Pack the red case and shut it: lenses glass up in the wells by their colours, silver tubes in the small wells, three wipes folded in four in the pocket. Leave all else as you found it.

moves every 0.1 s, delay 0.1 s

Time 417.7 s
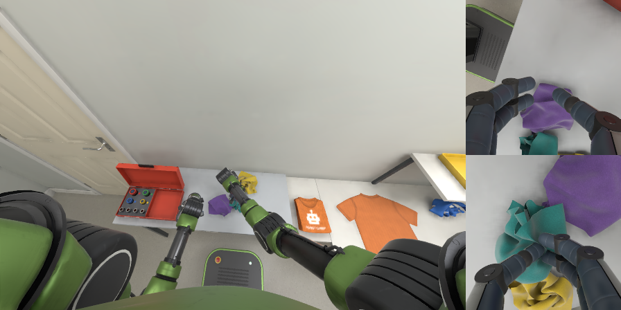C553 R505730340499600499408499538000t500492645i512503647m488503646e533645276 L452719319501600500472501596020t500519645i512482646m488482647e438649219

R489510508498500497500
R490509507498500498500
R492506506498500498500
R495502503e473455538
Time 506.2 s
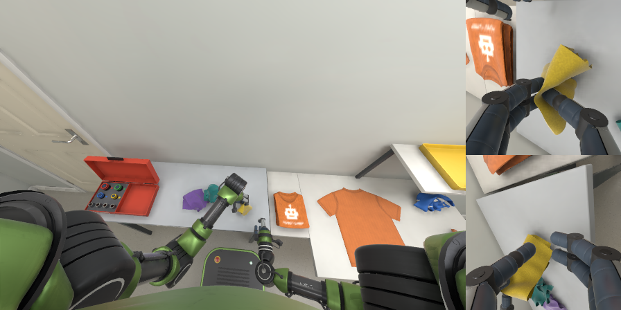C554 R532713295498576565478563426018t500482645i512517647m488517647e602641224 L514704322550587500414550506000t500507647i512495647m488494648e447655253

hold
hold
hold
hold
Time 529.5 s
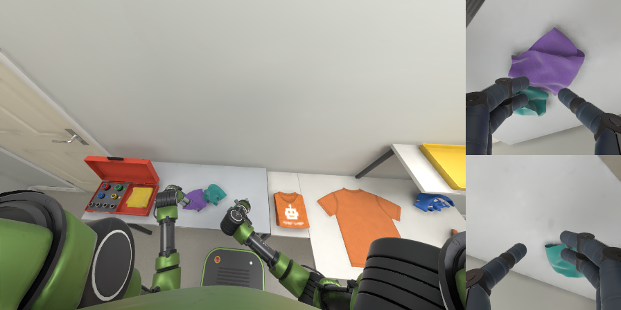C554 R502707318486593535417508445039t500471645i512528647m488528647e560655232 L434706329525595517434504575034t500526645i512475647m488475647e450651222

R479503514491514504500
R485502510494510501500
hold
hold
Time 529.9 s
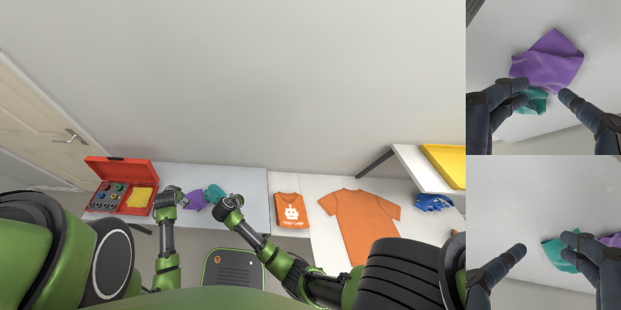C554 R497708322487595529410501456039t500471645i512528647m488528647e552655240 L433706329526595518434504575034t500526645i512475647m488475647e450651222

hold
hold
hold
hold
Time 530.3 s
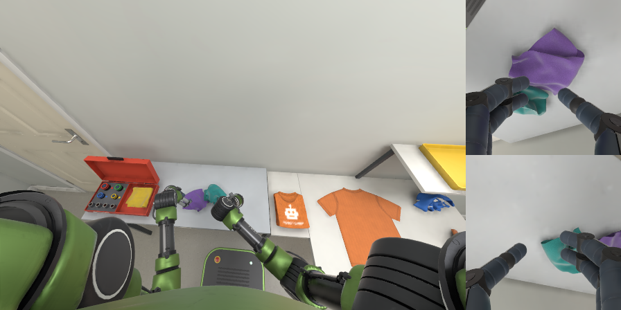C554 R497708322487595529410501456039t500471645i512528647m488528647e552655240 L433706329526595518434504575034t500526645i512475647m488475647e450651222

R501500499
R501500498
hold
hold
hold
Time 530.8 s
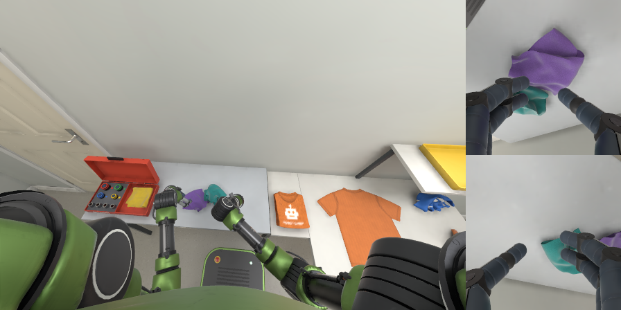C554 R497708322487595529410501456039t500471645i512528647m488528647e552655240 L434706329526595518434504575034t500526645i512475647m488475647e450651222

R498500501499501501500 L500499500
R495501503498503501500 L499499502
R490503506496506501500 L498499504
R487505508494509500500 L497499506499500499500
R484506511493511501500 L497499508
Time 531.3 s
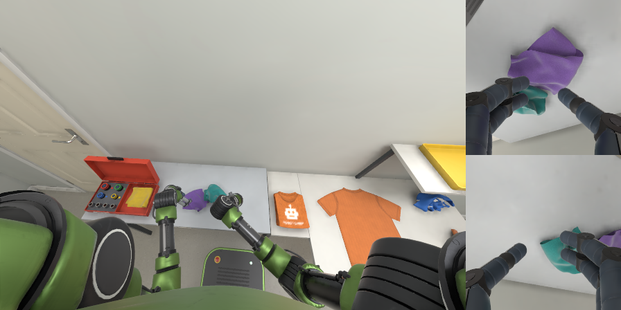C554 R495709323487595527409499459039t500471645i512528647m488528647e550655242 L433706330526595518434504575034t500526645i512475647m488475647e450651223

R483506512493512501500 L496499509
R482506512493512501500 L496499509499500500500
R482506512492512501500 L497499509
R483506512492512501500 L497499508499501499500
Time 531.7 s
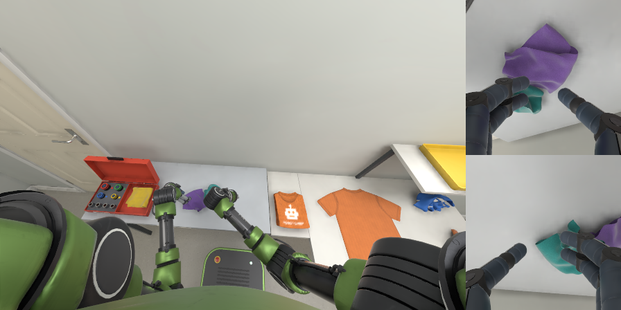C554 R488709327489597520404495473039t500471645i512528647m488528647e539651250 L430703332527595516435505575034t500526645i512475647m488475647e447650226

R483507512492512501500 L497499508499501499500
R482507511492512501500 L496498508
R483507511493512501500 L497499508499500500500
R484505511493511501500 L497499508499500500500
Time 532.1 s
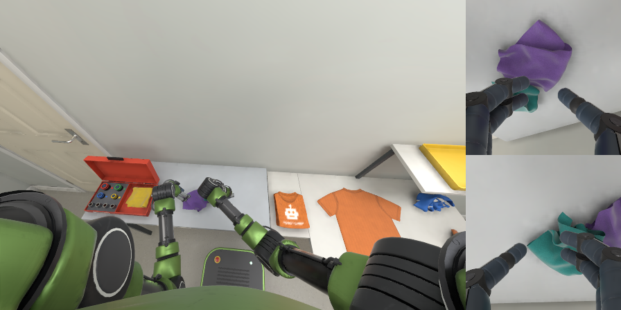C554 R480712332491599511401492491039t500471645i512528647m488528647e527645263 L429703336527595515435507576034t500526645i512475647m488475647e446651231

R487504509494510501500 L498499507
R490503507495508501500 L499499505
R494502504497505501500 L500499503500500499500
hold
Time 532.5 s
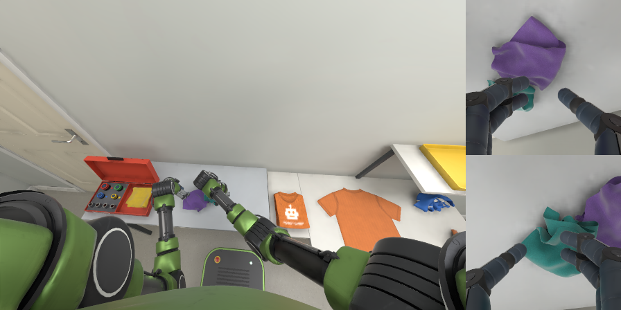C554 R476714335491599505400491503039t500471645i512528647m488528647e521641270 L428703339528595514435508576034t500526645i512475647m488475647e446651234

L500499499500500500500
hold
hold
L501499499
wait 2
L502499499
hold
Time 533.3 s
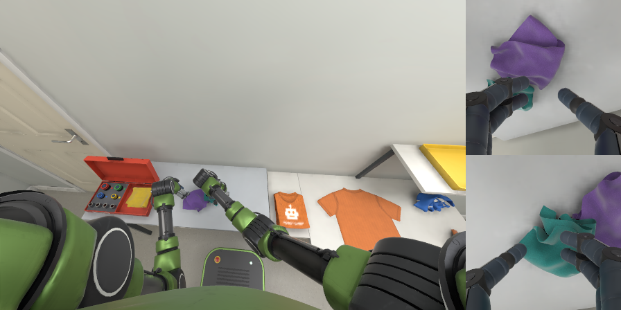C554 R475714335490599504401490504039t500471645i512528647m488528647e521640271 L428703339528595514435508576034t500526645i512475647m488475647e446652234

L502499499
hold
hold
R500502501500501500500t500505500i500495500m500494500
R500505502499501499500
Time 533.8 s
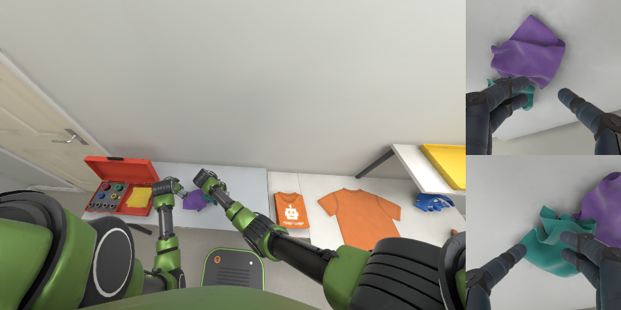C554 R475714335490599504401490504039t500471645i512528647m488528647e521640271 L428703339528595514435508576034t500526645i512475647m488475647e446652234

R500509504499500498500t500505500i500495500
R500511505499500497500t500503499i500497499m500497499
R500513505499500497500t500509497i500492498m500492497
R500513504499500498500t500503499i500497499m500496499
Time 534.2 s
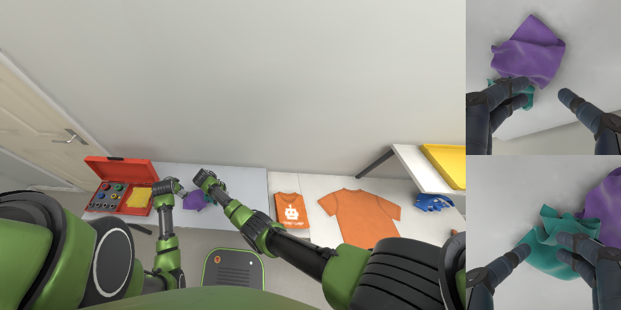C554 R475718337493600503400493505027t500477645i512522646m488521647e517637275 L428703339528595514435508576034t500526645i512475647m488475647e446652234

R501513502t500506499i500495499m500494499
R501513500500500499500t500496502i500503501m500504501
R501511499i500503501m500504501
R501508499
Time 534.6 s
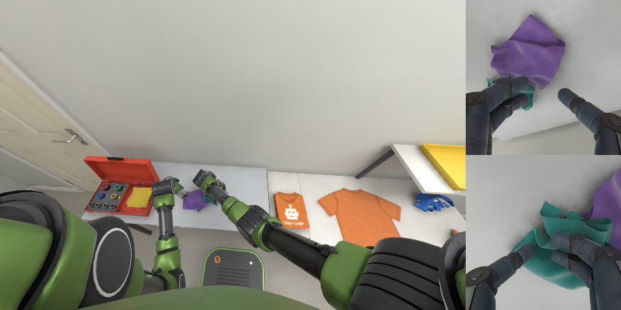C554 R475723338495600502400495505021t500481645i512519646m488518646e514634278 L428703339528595514435508576034t500526645i512475647m488475647e446652234

R501505499
hold
hold
hold
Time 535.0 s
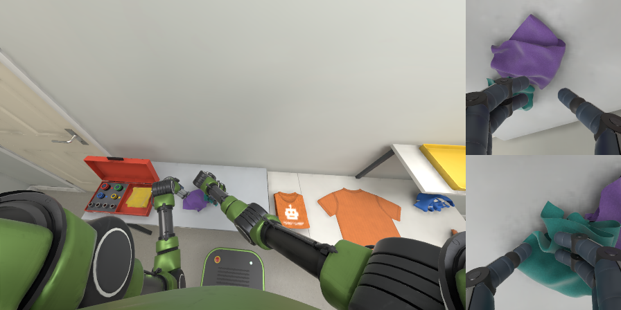C554 R475725338495600502400495505026t500478646i512521646m488521646e514633279 L428703339528595514435508576034t500526645i512475647m488475647e446652234

Rt500505500i500496500m500496500
hold
Rt500505500i500495500m500495500
Rt500505500i500495500m500496500
Rt500505500i500496500m500496500
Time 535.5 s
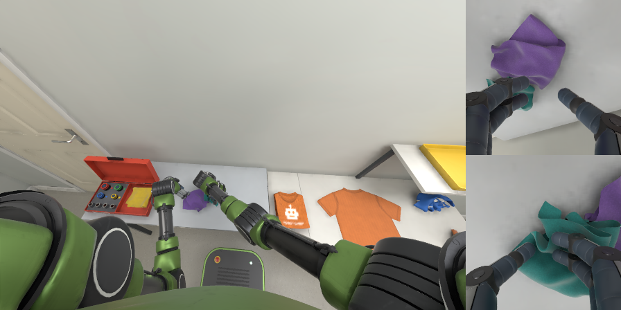C554 R475725338495600502400495505017t500483646i512517646m488516646e514633279 L428703339528595514435508576034t500526645i512475647m488475647e446652234

Rt500505500i500495500m500495500
Rt500505500i500495500
Rt500505500i500495500m500495500
Rt500505500i500495500m500495500
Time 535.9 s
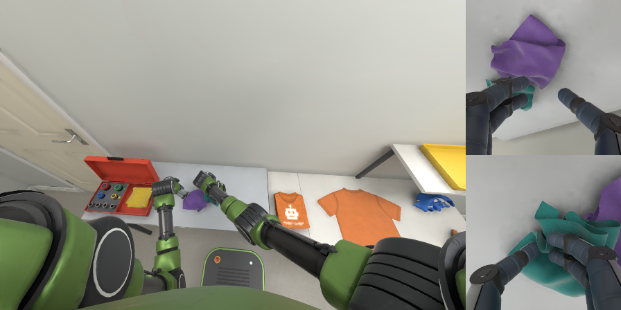C554 R475725338495600502400495505005t500489646i512511647m488512646e514633279 L428703339528595514435508576034t500526645i512475647m488475647e446652234

Rt500505500i500495500m500495500
Rt500505500i500495500m500495500
Rt500505500i500495500m500495500
Rt500505500i500494500m500495500
